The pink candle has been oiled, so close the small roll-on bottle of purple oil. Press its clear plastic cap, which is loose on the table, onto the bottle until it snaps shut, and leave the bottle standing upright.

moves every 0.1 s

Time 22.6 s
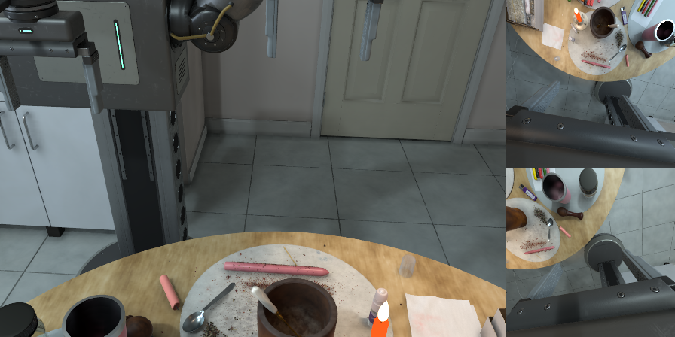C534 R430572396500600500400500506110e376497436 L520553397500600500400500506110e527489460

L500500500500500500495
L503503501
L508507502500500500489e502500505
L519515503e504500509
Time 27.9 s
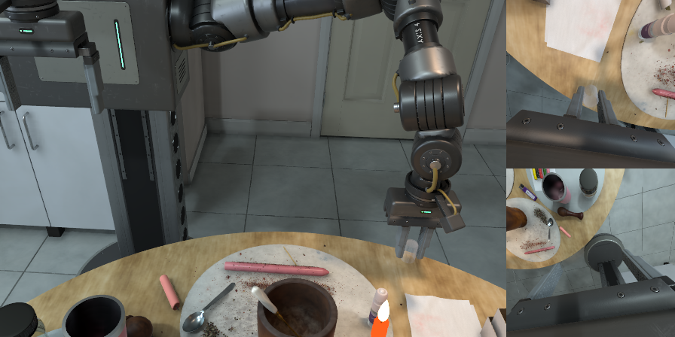C534 R430572396500600500400500506110e377497436 L569643400500600499400500506024e563539453

L481452476
L477458470
L473469464
L471479460
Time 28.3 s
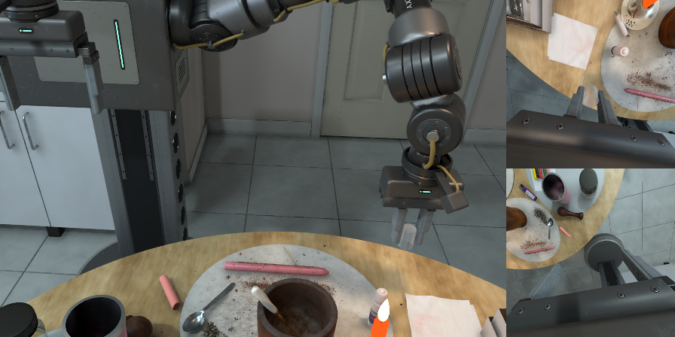C534 R430572396500600500400500506110e377497436 L563628391500600500400500506024e555529445

L471491459
L473500462
L479509470
L486514479
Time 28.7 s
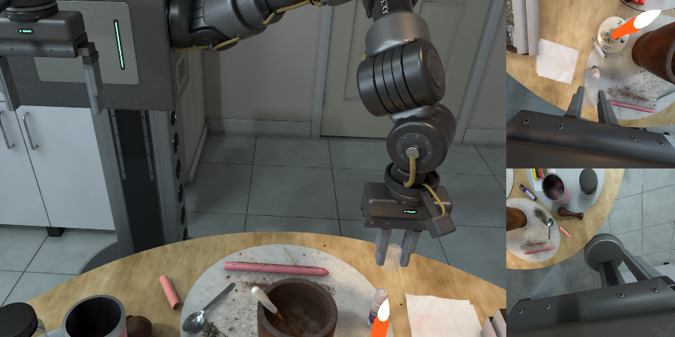C534 R430572395500600500400500506110e377497436 L551626375500600501400500506024e546528432

L493514489
L498511496
L500505499
hold
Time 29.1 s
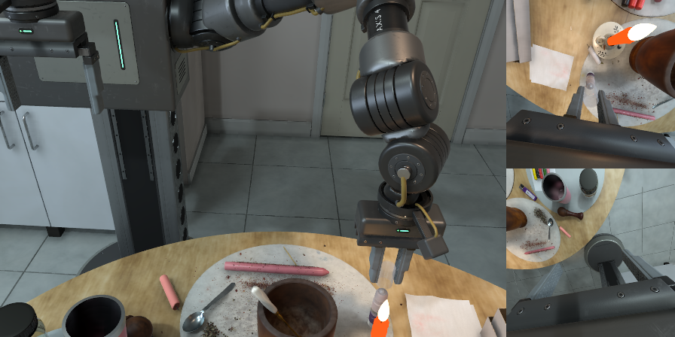C534 R430572395500600500400500506110e377497436 L550630372500600500400500506024e544531429

hold
hold
L500502501
L501505501
L500508501
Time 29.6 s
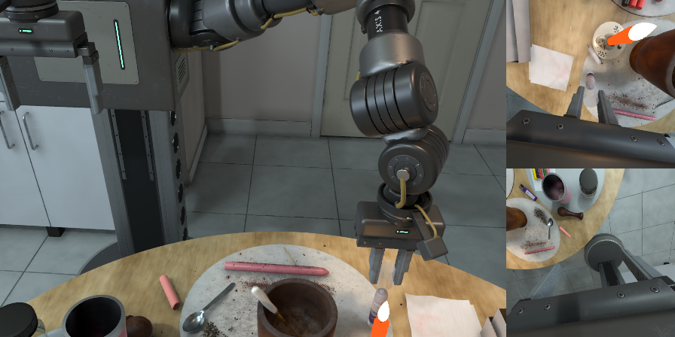C534 R430572395500600500400500506110e377497436 L550631372500600500400500506024e545531428

L500508500
L500508501
L500509501
L500509501
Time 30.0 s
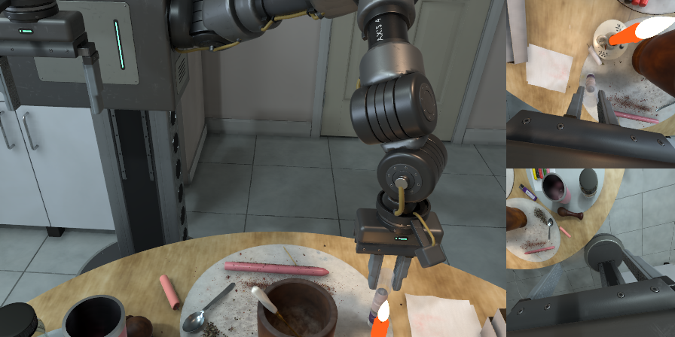C534 R430572395500600500400500506110e377497436 L550634372500600500400500506024e545533428

L500509500
L500507500
L500506500
hold
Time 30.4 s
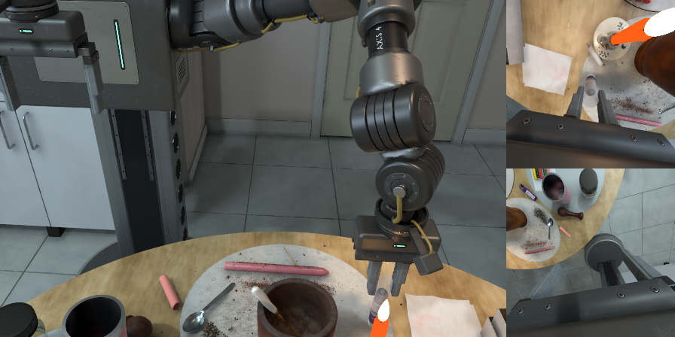C534 R430572395500600500400500506110e377497436 L550637372500600500400500506024e545535427

hold
hold
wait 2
L499502499
L499505499
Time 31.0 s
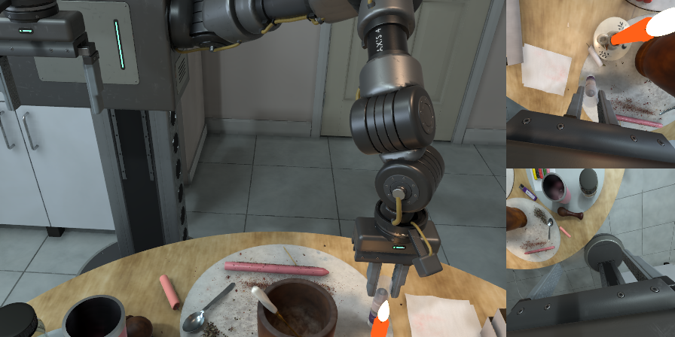C534 R430572396500600500400500506110e377497436 L550638372500600500400500506024e545535427

L500508499
L501509500
L500510501
L499509501
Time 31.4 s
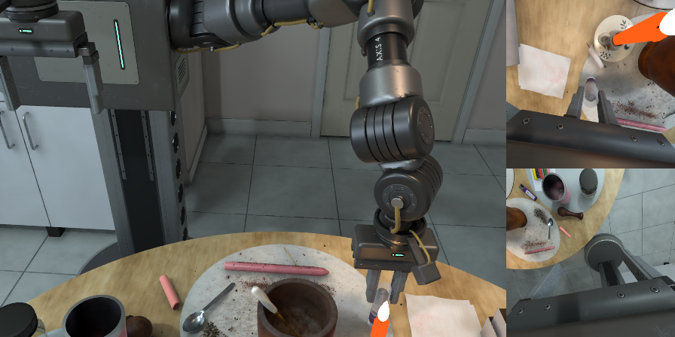C534 R430572395500600500400500506110e377497436 L550642372500600500400500506024e545538426

L499508501
L500507500
L500508500
L500509500
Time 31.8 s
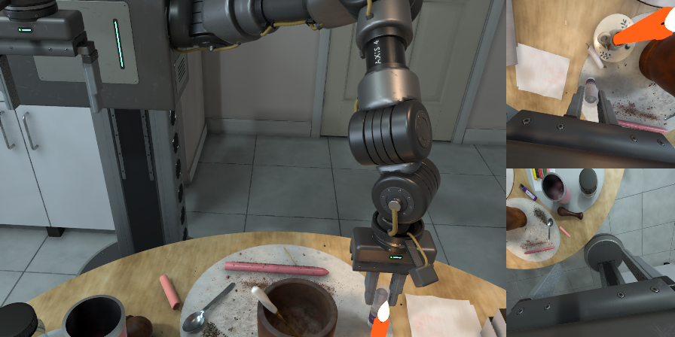C534 R430572396500600500400500506110e377497436 L550642372500600500400501506024e545539426

hold
L500508500
L501504500
L501499500
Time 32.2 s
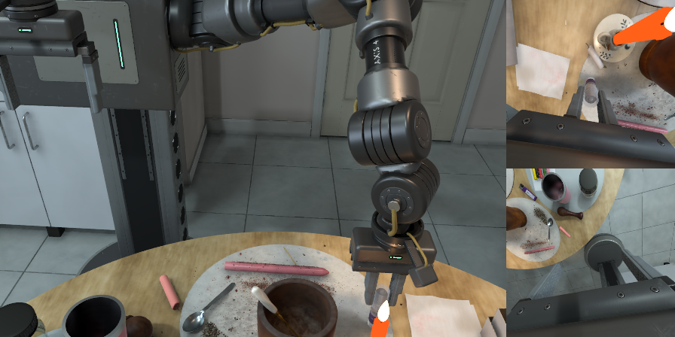C534 R430572396500600500400500506110e376497436 L550642372500600500400500506024e545539425

L501496500
L500493500
L499493501
hold
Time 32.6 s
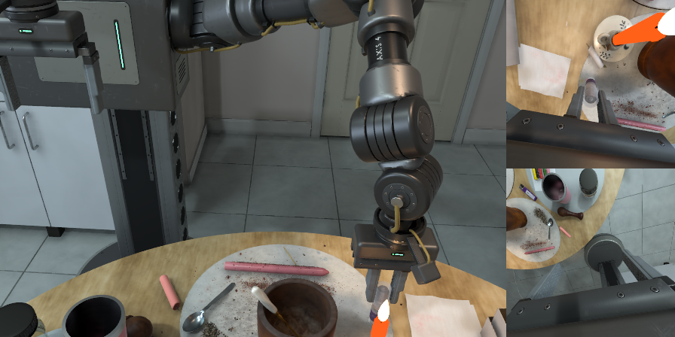C534 R430572396500600500400500506110e377497436 L550641372500600500400500506024e545537426

hold
hold
R500500500 L500503499
L500504500
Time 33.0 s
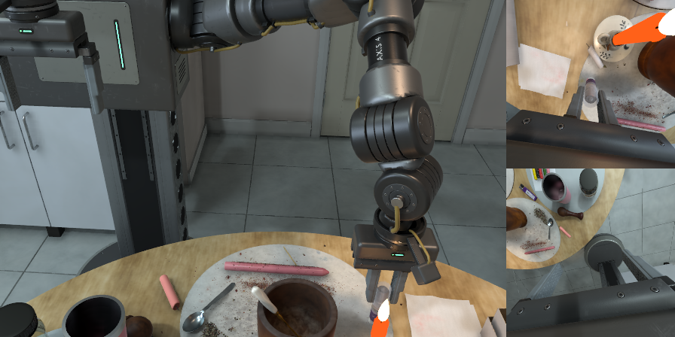C534 R430572395500600500400500506110e377497436 L550641372500600500400500506024e545537426

L499505500
L500504500500500500526
hold
hold
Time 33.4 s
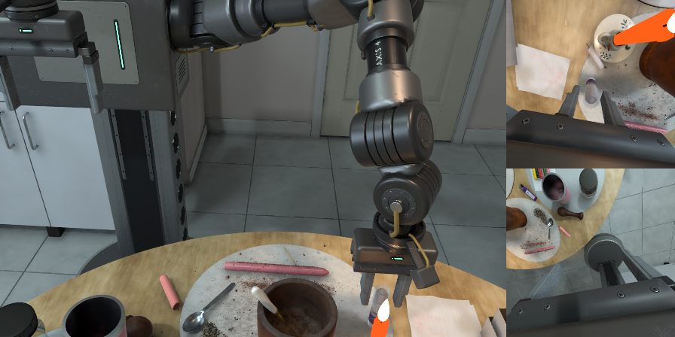C534 R430572395500600500400500506110e376497436 L550643372500600500400500506047e545539425

hold
L499499501
L499495501
L499490501
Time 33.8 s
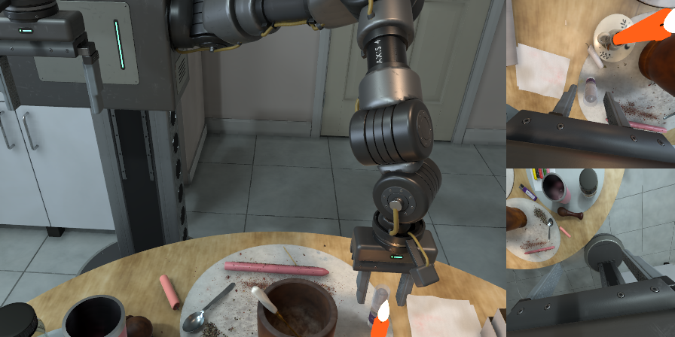C534 R430572395500600500400500506110e376497436 L550642372500600500400500506050e545538426

L500482500
L500474501
L501465504
L502461510
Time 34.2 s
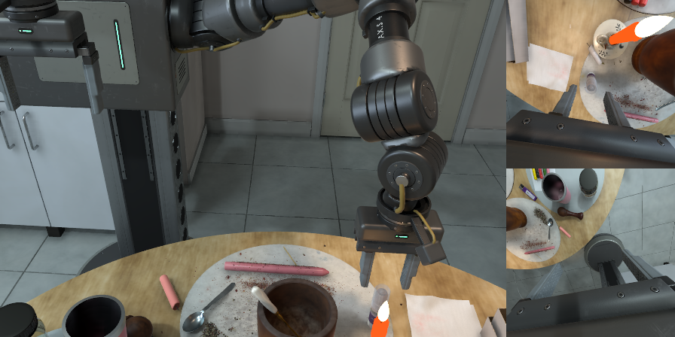C534 R430572395500600500400500506110e376497436 L550631373500600500400500506050e545533429

L501465516
L500472520
L500483518e505485518
L500491513e504491512
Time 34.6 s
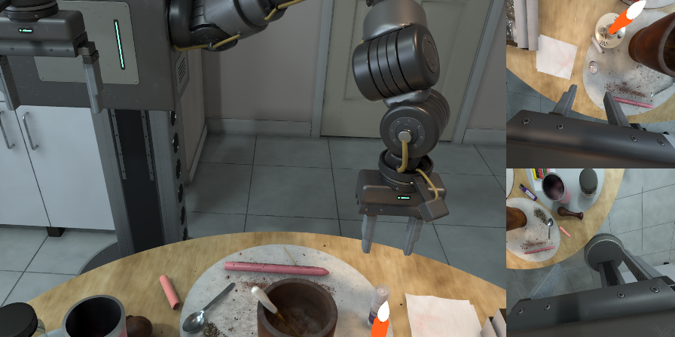C534 R430572396500600500400500506110e376497436 L550622380500600500400500506050e548525437

L499497507e501496505
hold
hold
hold
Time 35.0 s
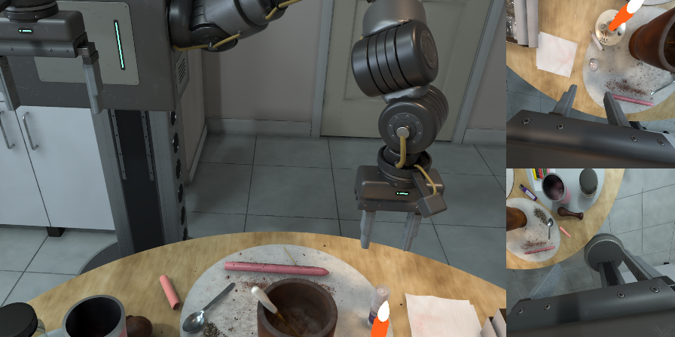C534 R430572395500600500400500506110e377497436 L550621381500600500400500506050e548524438

hold
L500500500
hold
hold
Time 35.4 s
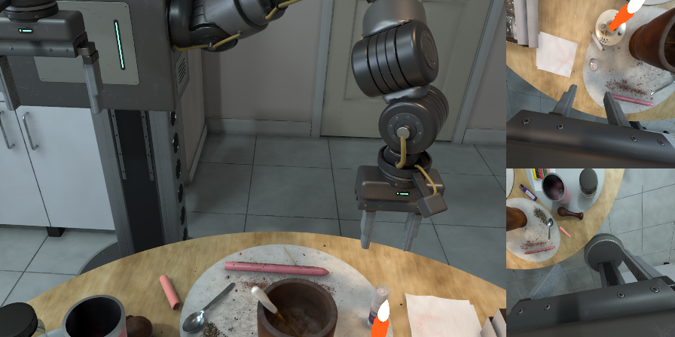C534 R430572396500600500400500506110e377497436 L550621381500600500400500506050e548524438

hold
hold
hold
hold
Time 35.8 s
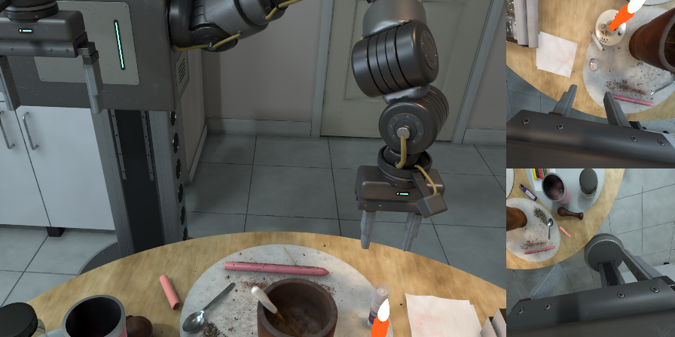C534 R430572395500600500400500506110e377497436 L550621381500600500400500506050e548524438

done
